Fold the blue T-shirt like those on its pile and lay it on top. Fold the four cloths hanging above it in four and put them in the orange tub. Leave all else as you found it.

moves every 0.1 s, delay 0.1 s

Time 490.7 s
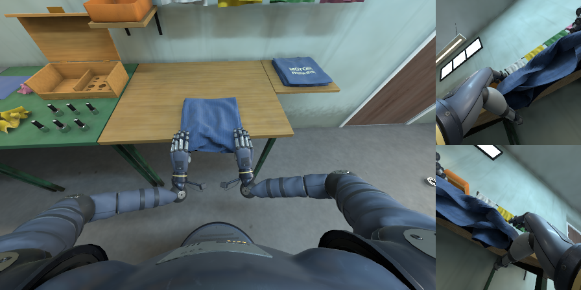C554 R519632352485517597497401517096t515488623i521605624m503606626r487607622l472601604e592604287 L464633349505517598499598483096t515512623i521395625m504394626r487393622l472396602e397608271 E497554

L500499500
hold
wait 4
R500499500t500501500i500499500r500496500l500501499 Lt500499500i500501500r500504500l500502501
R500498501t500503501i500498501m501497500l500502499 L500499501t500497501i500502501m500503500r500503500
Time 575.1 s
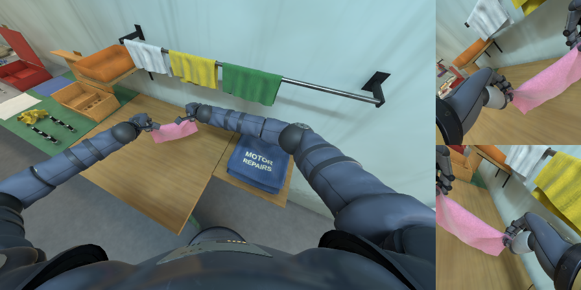C554 R462633385479595524460469586000t517543622i521558625m504558625r487553622l472555609e553583315 L416633369501595532522531408000t516457622i521443625m504444625r488448622l472445609e374583266 E497554

R487530503502499501500 L486530499503498501500
R491531499503499501500 L490532495503499501500
R497530494503499501500 L496531491503500501500
R502529488503500502500 L502530486503500501500
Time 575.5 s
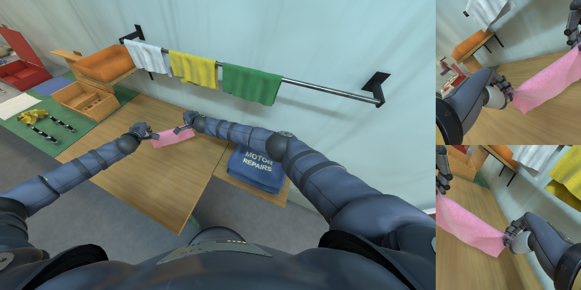C554 R458645385478594527459466585000t517543622i521558625m504558625r487553622l472555609e547588312 L411645368499594535523534409000t516457622i521443625m504444625r488448622l472445609e374587263 E497554

R507528482503500502500 L507527482503500501500
R509526478504500502500 L509525479503500501500
R510524477504500502500 L510524477504500501500
R509523475504500502500e515523482 L510523475504500501500e504513484
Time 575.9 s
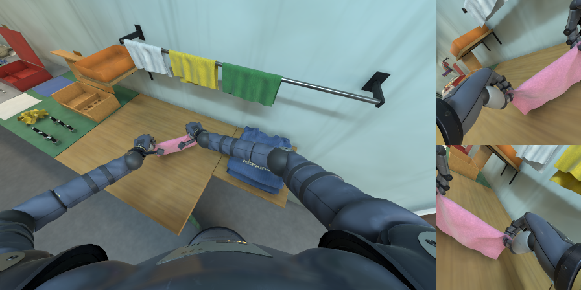C554 R460656378476592531460461583000t517543622i521558625m504558625r487553622l472555609e549599305 L414656360498592539523539411000t516457622i521443625m504444625r488448622l472445609e376594258 E497554

R510521474504500502500 L510521474504500501500e503511484
R510520473504500502500 L510520473505500501500e504512482
R511520473504500502500 L510519472505500501500
R511519472504500502500 L511519472504500501500
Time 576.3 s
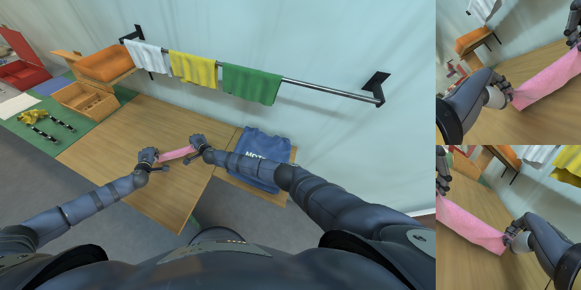C554 R465666365473589538461454580000t517543622i521558625m504558625r487553622l472555609e557611294 L418666348496589546522546414000t516456622i521443625m504444625r488448622l472445609e379600248 E497554

R510518472503500502500 L511518472503500501500
R510519472503500501500 L510519472503499501500
R510519472502500501500e511513478 L511519473
R510518473502500501500e511511480 L510518473502500501500
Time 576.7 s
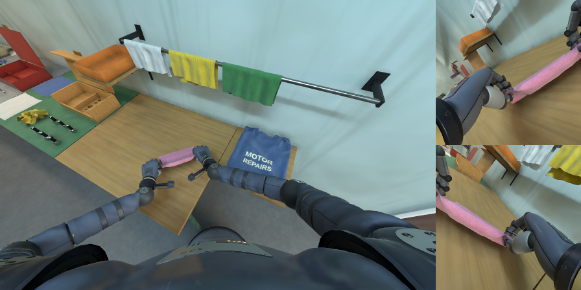C554 R470674353471586541462450578000t517543622i521558625m504558625r487553622l472555609e562618283 L423674336495586550522550416000t516456622i521443625m504444625r488448622l472445609e382605241 E497554

R509516475502500501500e509510481 L509516475
R508514478 L508514478502500500500
R507510484 L506510484
R504507489 L505507489e502501498
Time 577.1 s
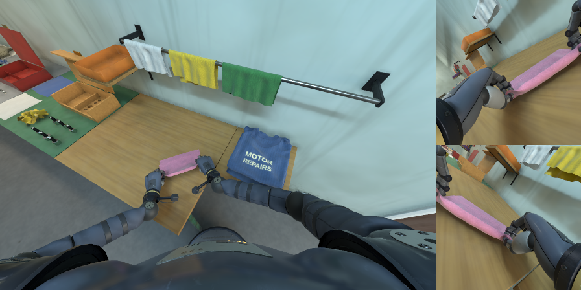C554 R473680344470585543463448577000t517543622i521558625m504558625r487553622l472555609e565621277 L426680327495585552522552418000t516456622i521443625m504444625r488448622l472445609e384608237 E497554

R502504494 L502504494e500500501
R501502498501500500500
L500500500
hold
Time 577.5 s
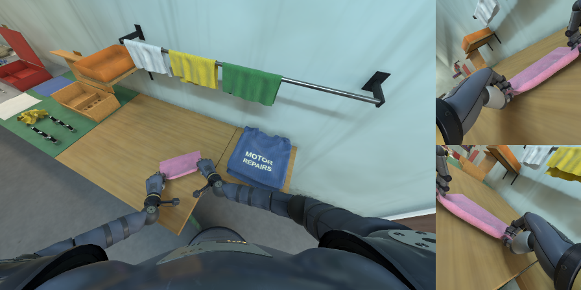C554 R474681342470585544463448577000t517543622i521558625m504558625r487553622l472555609e566622275 L427681325495585552522552418000t516456622i521443625m504444625r488448622l472445609e384608236 E497554

hold
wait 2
R500499500499500500500t499506498 Lt501495498
Rt499503499i500495499m500498499r500502500l500502500 L500499500499500500500t500498500i500504499m500501500r500498500l500498500
R500499500t498495501i500501500m500502500r500507500l500506500 Lt500506501i500499500m500497500r500493500l500494500
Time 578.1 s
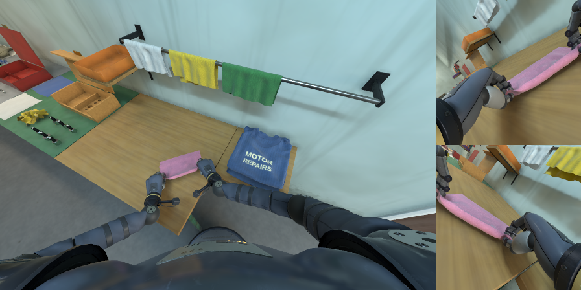C554 R473681342470585543463448577000t517543623i521558625m504558625r487553622l472555609e566622275 L427681325495585552522552417000t516457622i521443625m504444625r488448622l472445609e384608236 E497554

R500499500499500499500t498490502i500504500m500504500r500508500l500507500 L500498500499500500500t499511502i500496500m500495500r500491500l500493500
R500498501t498490502r500507500l500507500 L500498500t500511502l500493500
R500498501499500500500t499490501i500506500m500505500r500507500l500507500 L500498500499500500500t500510501i500494500m500494500r500493500l500492500
R500499500499500500500t500495500i500503500m500503500r500504500 Lt500505500l500495500
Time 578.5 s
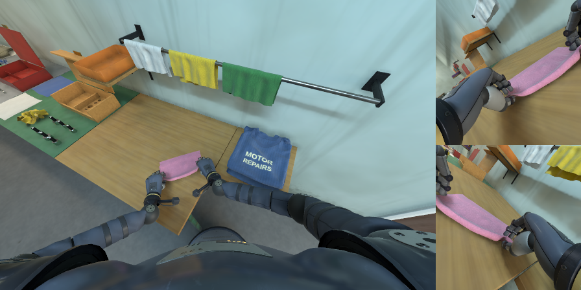C554 R473680342471586542462449578013t515534624i521561625m504562625r487561622l472563609e567622276 L427680325495586551522551417013t515467624i521439625m504439625r488439622l472438609e384608236 E497554

R500499500t500494500i500506500m500505500r500506500l500506500 L500499500499500500500t500506500i500494501m500494501r500494500l500494500
R500499500499500499500t500497500i500503500m500503500r500503500l500503500 L499499500
R500498500t500494500i500506500m500506500r500506500l500506500 L499498500499500499500t500506500i500494500m500495500r500495500l500494500
R500498500499500500500t500496500i500503500m500503500r500503500l501503500 Lt500503500i500497500m500497500r500497500l500497500
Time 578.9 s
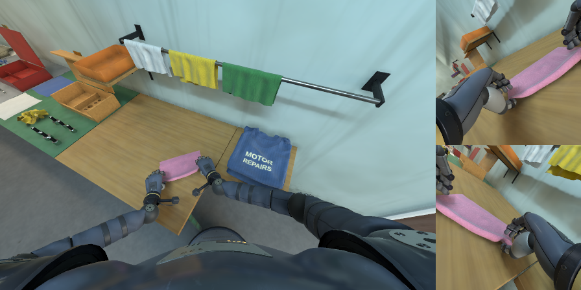C554 R473680342471587541462451578024t515528624i521567625m504567625r487567622l472569609e567622276 L427680325495587550522550416025t515473624i521433626m504433626r488433622l472431609e383607236 E497554

R501499500499500500500t500494500i500505500m500505500r500505500l501505500 L500499500499500500500t500505500i500495500m500495500r500495500l500495500
R501499500 L501499500
Rt501496500i500503500m500503500r500504500l500503500 L501499500499500500500t500504500i500497500m500497500r500497500l500497500
Rm500502500 L500499500t500502500
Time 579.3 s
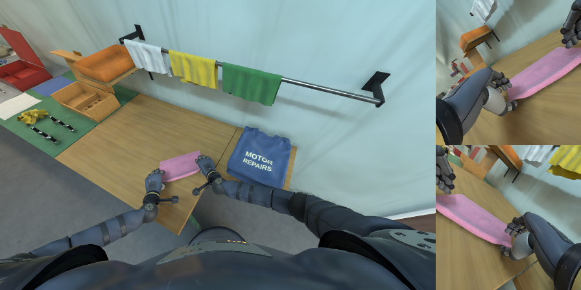C554 R474679342471587540462451579035t514522624i521572625m504572625r487572622l473574609e567621277 L427680325495587549522548415035t515478624i521428626m504428625r488427622l472425609e383607236 E497554

R500499500499500499500 Lr500499500l500499500
Rl500501500
R500500500500500500500
hold
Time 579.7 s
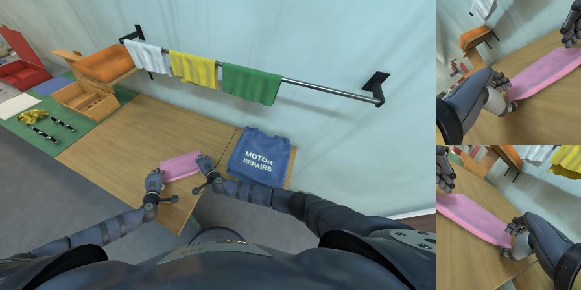C554 R474679342472588539462452579038t515520624i521573625m504573625r487574622l473576609e567621277 L427679325496587548522548415037t515480624i521427626m504427625r487426622l472424609e382606236 E497554

hold
R500490500499500500500 L500491499499500500500
R500480499498500499500 L500480498498500499500
R501469498498500498500e513489514 L500469497497500499500
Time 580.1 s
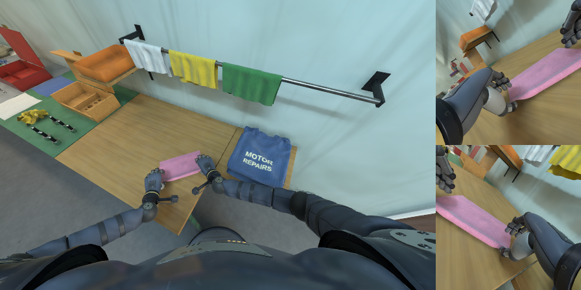C554 R474675342472588538462453580038t515520624i521573625m504573625r487574622l473576609e569620278 L427675325496588547522547414037t515480624i521427626m504427625r487426622l472424609e380604236 E497554

R504462497497500498500e516486517 L501461497496500499500
R506457497496500499500e517485516 L503457500497501499500
R510458498497502499500e516486513 L506458503497502499500
R514459499498504499500 L509459506497504500500
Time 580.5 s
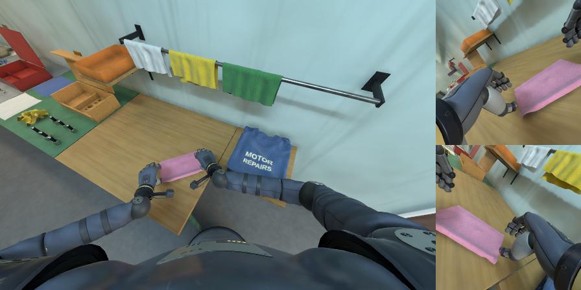C554 R476660341474590535461457582038t515520624i521573625m504573625r487574622l473576609e574616283 L428660324497590543522543412037t515480624i521427626m504427625r487426622l472424609e375597237 E497554

R517461500497505499500 L513460509498506500500
R519462501497506499500 L515462513498507499500
R521463502498508499500e513489507 L517463515498508499500e495489518
R523465502499509499500e512489507 L519464517498508500500e497491521
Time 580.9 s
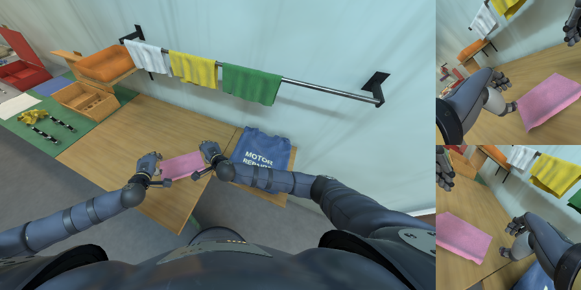C554 R483643341478592533468461586038t515520624i521573625m504573625r487574622l473576609e581611287 L434643328502592540514539409037t515480624i521427626m504427625r487426622l472424609e371591241 E497554

R524466502498509499500 L520466517498509500500
R524466503498509499500 L521466518498509500500
R524467503498509499500 L520466518499509500500
R524467504499508499500 L521467518499509499500
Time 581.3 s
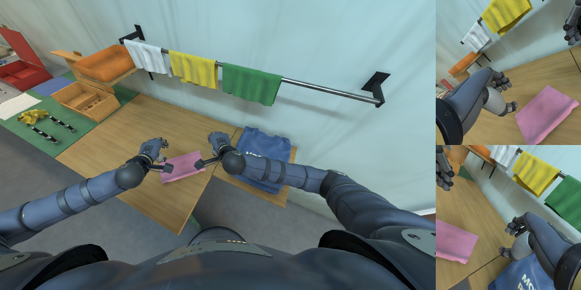C554 R495627342485593534481464591038t515520624i521573625m504573625r487574622l473576609e587606290 L443627337507593536501536407037t515480624i521427626m504427625r487426622l472424609e371588253 E497554

R523467504499508500500e508487509 L521467518498508499500
R522467505498508500500 L521466518498507500500
R522466506498507499500 L520465518499507500500
R520465505498506499500 L520465516499506500500
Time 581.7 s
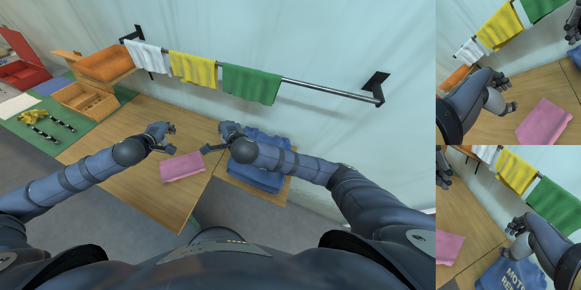C554 R504614344488594533490466593038t515520624i521573625m504573625r487574622l473576609e589601292 L452614343511594533491534406037t515480624i521427626m504427625r487426622l472424609e374587262 E497554

R519465504498506500500 L520465515498506500500e512490532
R520465505499506500500 L521465515498506500500e513488533
R520465505499505500500 L521465515499505500500
R520466505498505500500 L522466514499505500500
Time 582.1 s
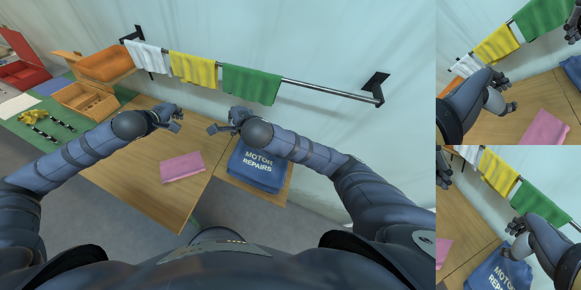C554 R514597346491594532499468595038t515520624i521573625m504573625r487574622l473576609e592594298 L462597351514595529482532407037t515480624i521427626m504427625r487426622l472424609e381583279 E497554

R519465506498505500500e503482512 L522466515499505501500
R519466507499505500500e503478512 L522466516499505501500
R519467508499506499500 L522466516499505500500
R520468509498506500500 L523467517498505500500
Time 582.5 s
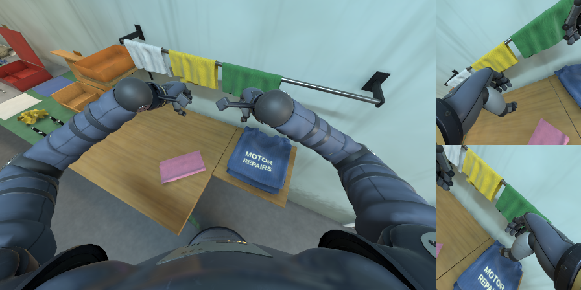C554 R523582349494595530507470595038t515520624i521573625m504573625r487574622l473576609e593585302 L471582357515595526475530408037t515480624i521427626m504427625r487426622l472424609e390577292 E497554

R519468509498505500500 L524469519498506500500
R520470511498505500500e509472508 L524471521498506500500
R520473513498506500500e515464506 L525472522499505501500
R520476515497506500500e517462503 L526475525498506501500
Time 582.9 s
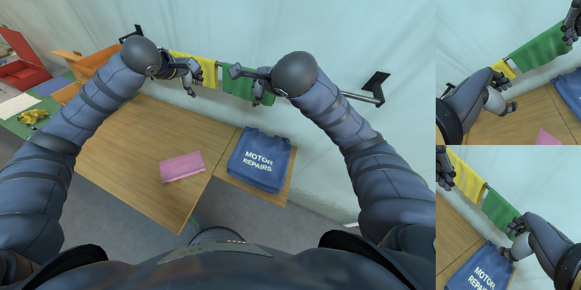C554 R531569353496596527515473595038t515520624i521573625m504573625r487574622l473576609e596574306 L482569366516596522467526410037t515480624i521427626m504427625r487426622l472424609e402569304 E497555

R520478517497506501500e515464501 L526479527497506501500
R520481520496507501500e515466499 L525482530497506501500
R519484523495507501500e509473500 L525484532497506502500
R519486525495506502500 L524486534496506502500
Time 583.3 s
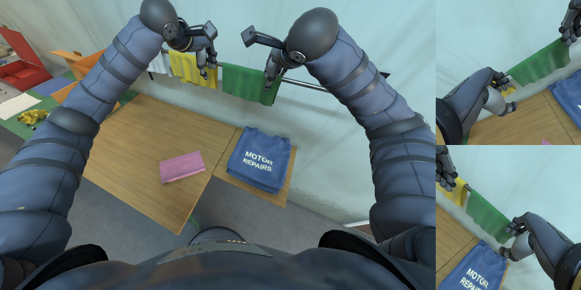C554 R539562360497597523523479595038t515520624i521573625m504573625r487574622l473576609e601562306 L492562377516597516459521412037t515480624i521427626m504427625r487426622l472424609e412562311 E497554

R519489526495505502500 L524489534495505502500
R517491525495505501500 L522491532495505502500
R514494521496504501500 L519494528496504503500
R510495516497503501500 L513496522498503502500
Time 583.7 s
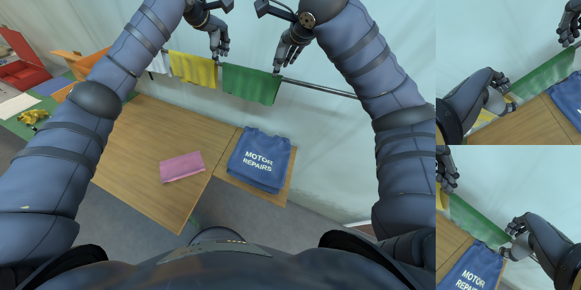C554 R546558371496599515531487594038t515520624i521573625m504573625r487574622l473576609e600556307 L502557390514599507451512414037t515480624i521427626m504427625r487426622l472424609e430551316 E497554

R506497511498502501500 L508497515499502501500
R502498505 L503499507
R500499501500501500500
L499500500
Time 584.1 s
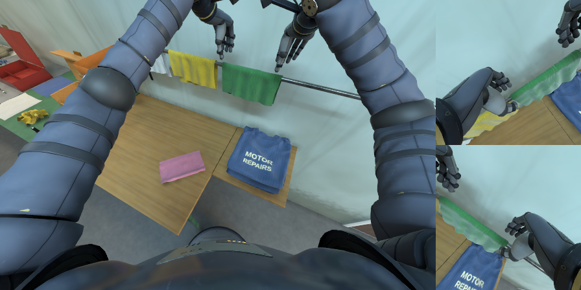C554 R549556375495599512533490594038t515520624i521573625m504573625r487574622l473576609e599555308 L505556396512599504448510415037t515480624i521427626m504427625r487426622l472424609e441544317 E497554

hold
hold
R502502501 L501502502
R503504503t500501500i500501500r500499500 L502504505
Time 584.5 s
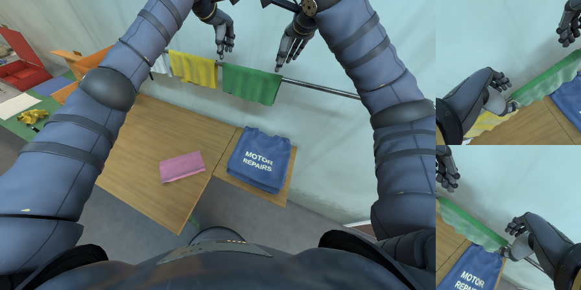C554 R549557375496599512534490594038t515520624i521573625m504573625r487574622l473576609e599555308 L505556396512599505448510415037t515480624i521427626m504427625r487426622l472424609e441545317 E497554

R504506506i500500501 L504506507
R506508507i500501500l500499500 L504508508t500499500i500501500r500501500l500501500e506495500
R506510506i500499500m500499500 L504510508e505494500
R505511505t500501500m500499500 L503510507m500501500e506496501
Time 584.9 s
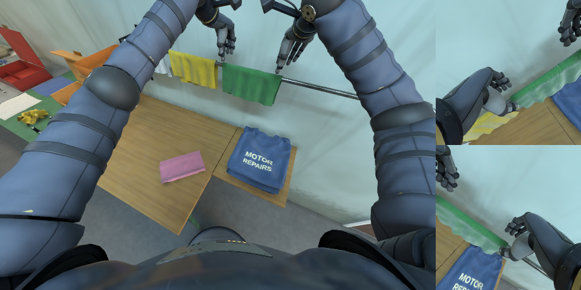C554 R551560377496599512534490594037t515521624i521573625m504573625r487573622l473575609e600556307 L507560399512599504448510415037t515479624i521427626m504427625r487427622l472425609e444544317 E497554

R503512505 L503511505e506501501
R502512504 L501512504e502502501
R501513502 L501514503e499503501
R501512502 L500513503e497502500
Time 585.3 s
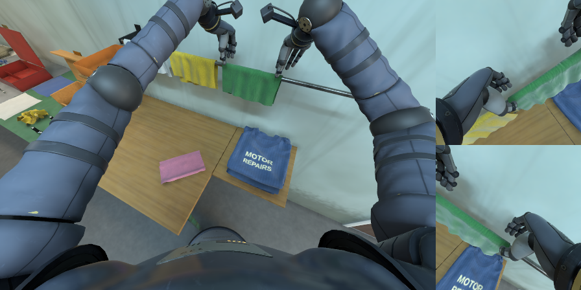C554 R553566379496599512534490594036t516522624i521573625m504572625r487573622l473575609e601560306 L508566402512599505448510415036t515479624i521428626m504428625r487427622l472425609e446544317 E497555

R500512501 L500512501
R500511500 L500510500
R500507500 L500507500
R500505500 L500505500e498500500
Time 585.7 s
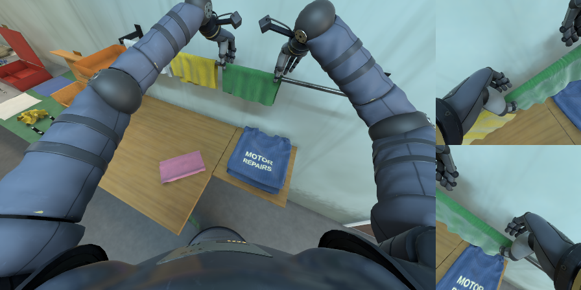C554 R553570380496599512534490594036t516522624i521573625m504572625r487573622l473575609e602562305 L508570402512599505448510415036t515479624i521428626m504428625r487427622l472425609e445545317 E497554

R500503500 L500503500e498498500
Le499498500
hold
hold
